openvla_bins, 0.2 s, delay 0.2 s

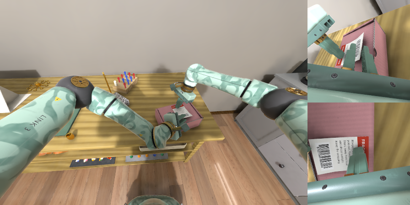R 141 21 605, -22 73 65, -47 -66 59, 0. L 149 80 522, 68 -24 69, 20 97 14, 14. Base. Head 0 46. Camera 549, 0 -69 -72

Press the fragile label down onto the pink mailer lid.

129 125 120 128 128 128 1 106 129 115 128 128 128 33 128 128 128 128 128
